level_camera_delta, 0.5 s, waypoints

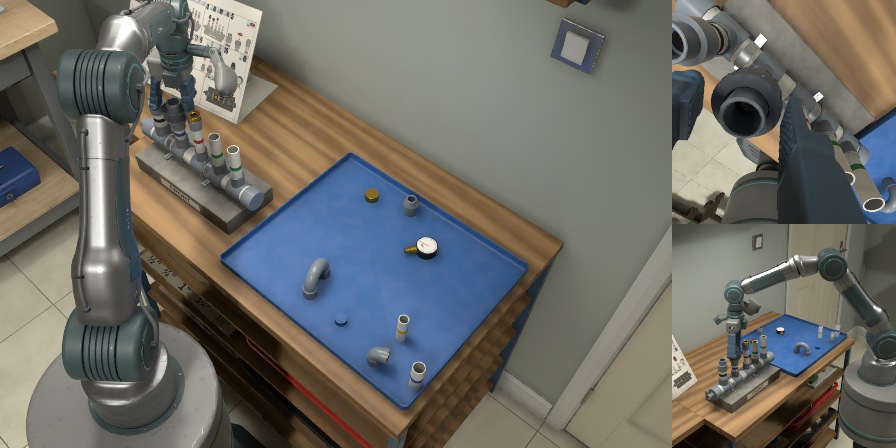R -325 999 1135, 0 100 0, 97 0 -24, 65. Base. Camera 1209, 1 78 63, 100 -1 0

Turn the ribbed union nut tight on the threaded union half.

R498506500501500500497 B500500500
